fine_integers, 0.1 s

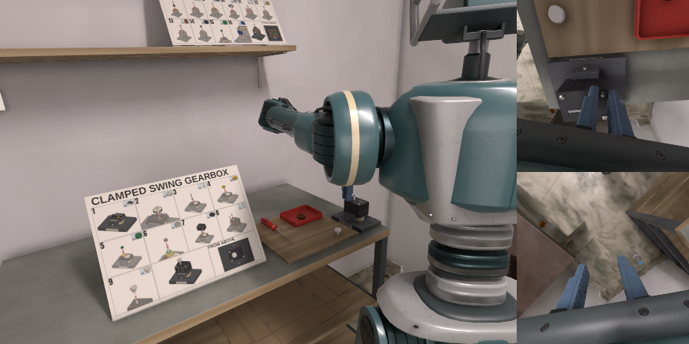R 390 -228 179, -1 0 -100, -2 100 0, 40. L 485 105 97, 1 0 -100, 96 29 1, 13. Base. Camera -549 346 530, 95 6 -30, 5 -100 -6
39001,-22819,17949,255,-31347,-43,3958,48466,10486,9721,18713,25166,118,1343,0,0,0

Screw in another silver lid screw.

39005,-22820,17947,251,-31357,-48,3958,48484,10473,9727,22411,21922,103,743,-18,11,1
